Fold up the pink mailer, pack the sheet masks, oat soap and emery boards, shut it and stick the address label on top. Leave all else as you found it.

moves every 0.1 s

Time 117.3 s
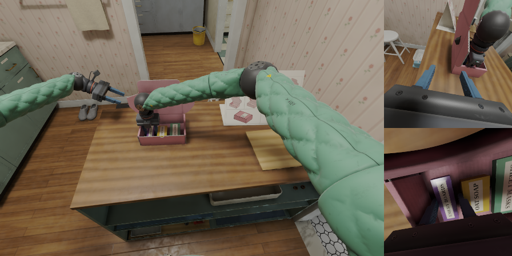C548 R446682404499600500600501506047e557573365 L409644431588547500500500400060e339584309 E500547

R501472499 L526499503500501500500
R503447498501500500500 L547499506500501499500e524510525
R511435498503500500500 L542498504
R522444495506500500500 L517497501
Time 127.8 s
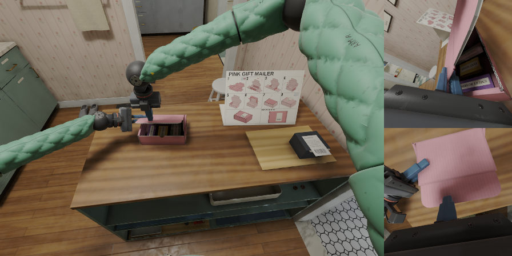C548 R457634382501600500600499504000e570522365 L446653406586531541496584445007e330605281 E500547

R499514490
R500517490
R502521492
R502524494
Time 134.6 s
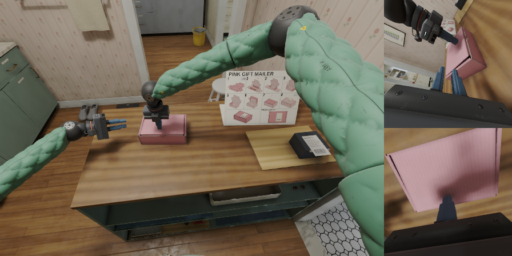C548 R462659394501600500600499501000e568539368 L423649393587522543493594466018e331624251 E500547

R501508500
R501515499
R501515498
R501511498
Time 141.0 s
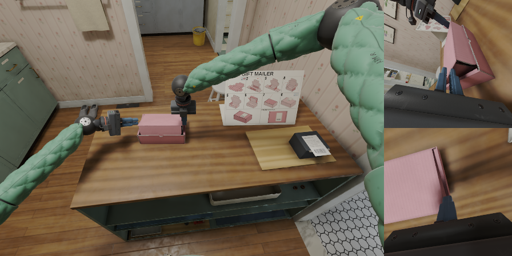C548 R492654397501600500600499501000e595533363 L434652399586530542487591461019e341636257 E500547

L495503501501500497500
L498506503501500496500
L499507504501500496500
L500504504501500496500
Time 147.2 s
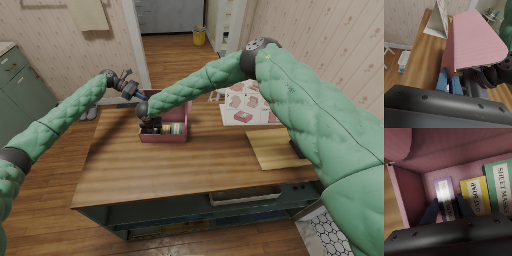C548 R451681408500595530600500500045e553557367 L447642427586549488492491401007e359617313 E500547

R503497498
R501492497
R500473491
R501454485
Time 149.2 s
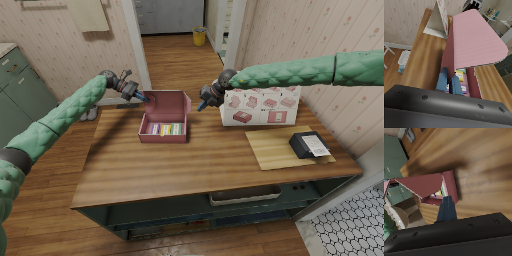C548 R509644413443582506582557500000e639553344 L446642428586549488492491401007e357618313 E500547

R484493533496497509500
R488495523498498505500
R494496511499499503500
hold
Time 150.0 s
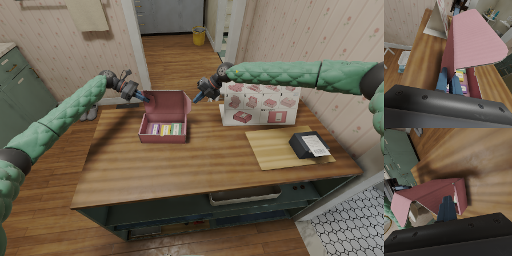C548 R504642424436576500576564500000e634562347 L446643427586549488492491401007e358618313 E500547

R500498499
R499498499
hold
hold
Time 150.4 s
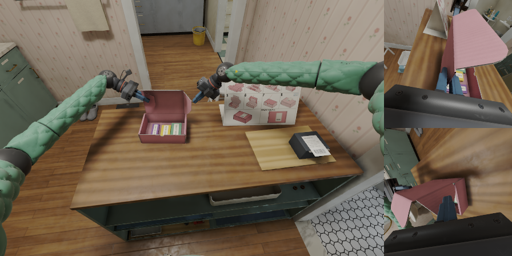C548 R504642424436576500576564500000e634562347 L446643427586549488492491401007e358618313 E500547

hold
R499499491 L501498498502500500500
R496499484e497499502 L501498496503500500500
R492498483e494498504 L501498495504500500500
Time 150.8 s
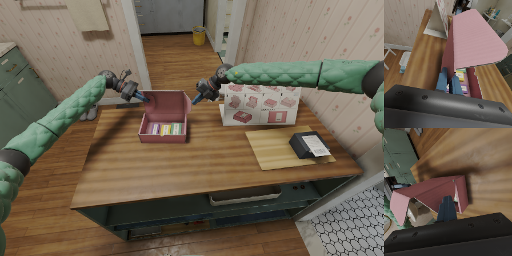C548 R502642420435576500576565500000e635561347 L446642427586549490492494401007e357618312 E500547

R488497485500500499500e489500507 L500498495504500500500
R484499486e485503509 L500498497503500500500
R481499488 L501498498
R479499490
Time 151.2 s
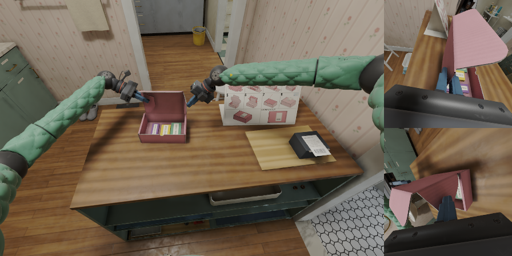C548 R496641416436577500577564500000e632558349 L446642426586550492492498400007e356618310 E500547

R482499492 L502498498501500500500
R488501490 L502498494505499500500
R496504487 L501499489512499500500
R500509482 L501501483520499500500
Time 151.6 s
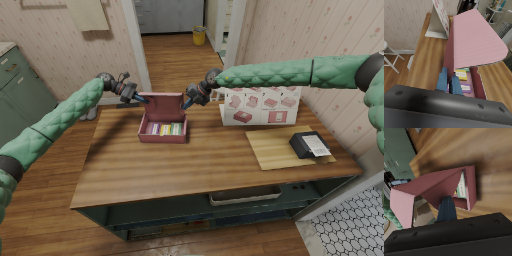C548 R491643411436577500577564500000e630558350 L446642423586550498492510401007e354619306 E500547

R501513480 L501503479525500500500
R500518480e497511501 L501506477528500500500e487515467
R500522481 L501510477530500499500e488518464
R499523484 L501513478531500499500e493521463
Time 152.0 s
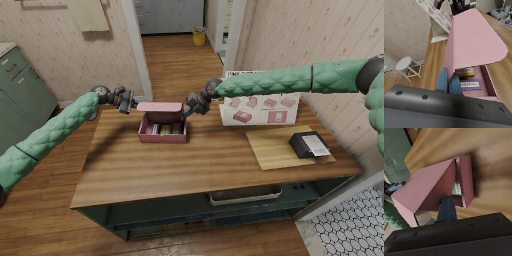C548 R491651404436577500577564500000e631559350 L446645415586547519492550414007e346624291 E500547

R502520486500500499500 L501514480531500499500e498525464
R512496488500501493500 L501515483528500500500
R522470487500500485500 L502515486524500500500
R518452484500500479500 L502511490517500501500
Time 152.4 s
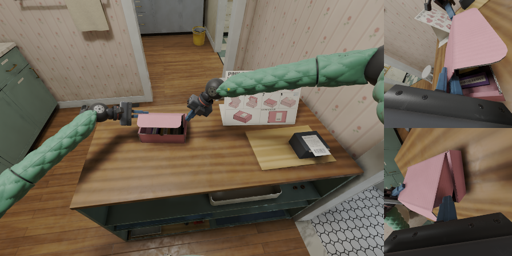C548 R496647399447585501585553500000e631552350 L446651408586536535493579439007e344633275 E500547

R507455479499500476500e469431512 L501508494510500500500
R486467476499500477500e449442519 L500504497504500500500
R468481475500500479500e434457523 L500502499
R458491475500500481500e424472524
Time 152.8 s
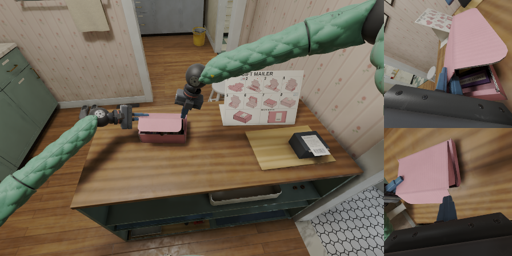C548 R489637390475597501597525499000e614527356 L446653408587533537493582444007e346637272 E500547

R455495477500500482500e421478521
R453501482499500485500e421491519
R452507486500500489500e425503516
R455512490500500492500e435510512
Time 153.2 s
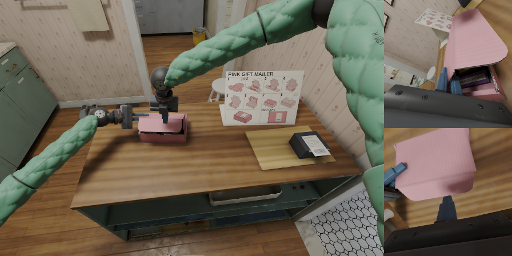C548 R470639383494600500600506499000e585520363 L447653408587533537493582444007e347637272 E500547

R460513494500499494500e442514509
R469510496500499496500
R478507497500500497500
R489504497
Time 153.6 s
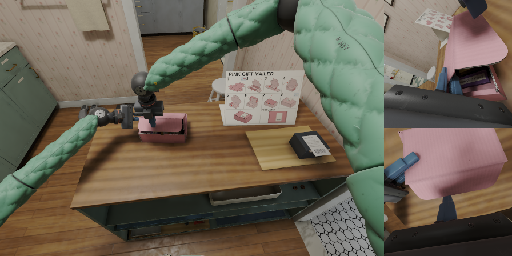C548 R459643382500600500600500500000e567522365 L447653408587533537493582444007e347637272 E500547

hold
hold
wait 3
R501498499
R502498499
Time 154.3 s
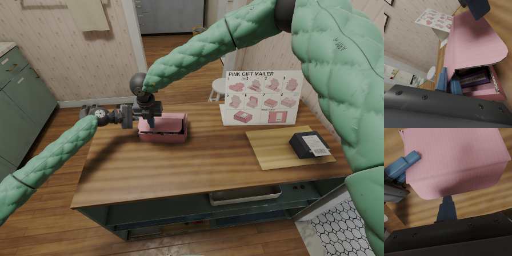C548 R457643382501600500600499500000e565523365 L447653408587533537493582444007e347637272 E500547

hold
hold
hold
R500508502500501500500
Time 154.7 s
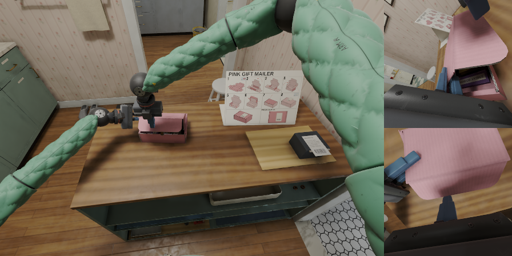C548 R457643382500600500600500500000e565523365 L447653408587533537493582444007e347637272 E500547

R498518505
R499522507500501500500
R500519510
R502516514
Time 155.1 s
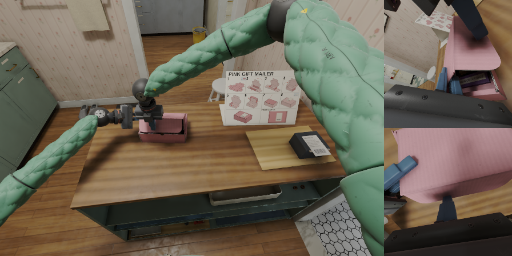C548 R457652386501600500600499498000e563529366 L447653408587533538493583444007e347637272 E500547

R502512517
R502508517
R501505515e492511501 L501500499500500500500
R501508507e493511501 L501504497505501500500
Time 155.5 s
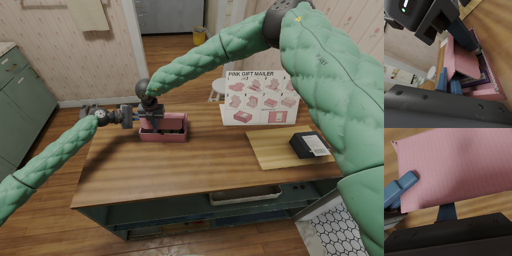C548 R457656392501600499600499498000e562533367 L447653408586533538493583445007e347636272 E500547

R501512498 L500509495511501499500
R501516492 L500512494515501499500
R501516491 L500512494515501499500
R501510494 L500508496509500500500
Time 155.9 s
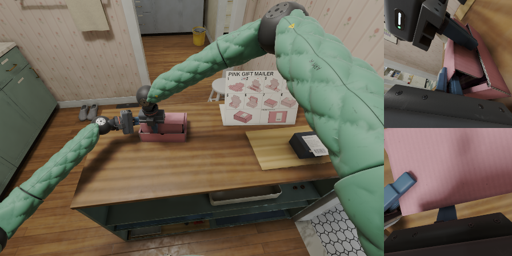C548 R457663390501600499600499498000e561537367 L446657407587523543494593463007e352645265 E500547

L501504497
hold
hold
R502484499
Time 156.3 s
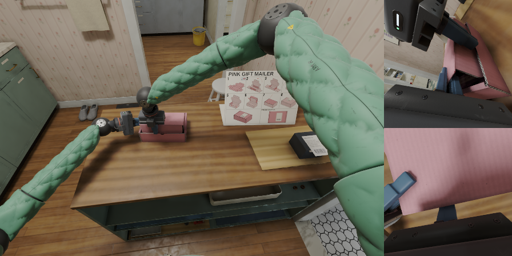C548 R457663389501600500600499498000e560538367 L446658407587523544494593464007e353647264 E500547

R503469498501499500500
R504460499
R505463500500499500500e505484498
R506473511500499500500e504493499
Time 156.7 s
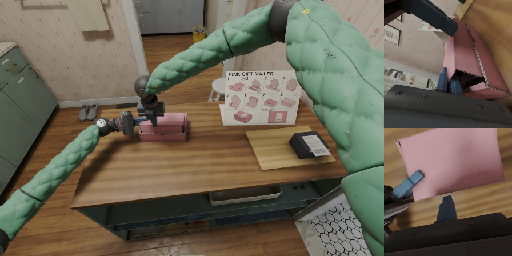C548 R458649390501600500600499500000e564529366 L446658406587523544494593464007e353647264 E500547

R508488522e502506501 L501500499
R511505526e501519503
R511515521e500521503
R508514512
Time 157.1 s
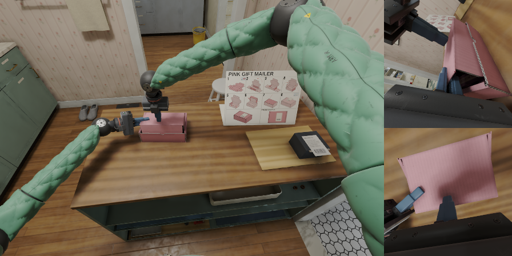C548 R462652399501600500600499500000e566532367 L446658406587523544493593464007e353647264 E500547

L501500499499501500511
hold
hold
hold
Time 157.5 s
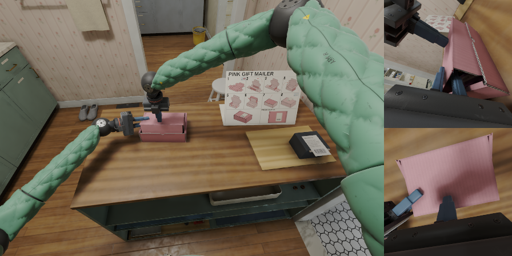C548 R462652400501600500600499500000e566533367 L446659406587523543493593464018e353647264 E500547

L499497498
L488493492e494495497
L474490486e486490489
L466488483e483489484
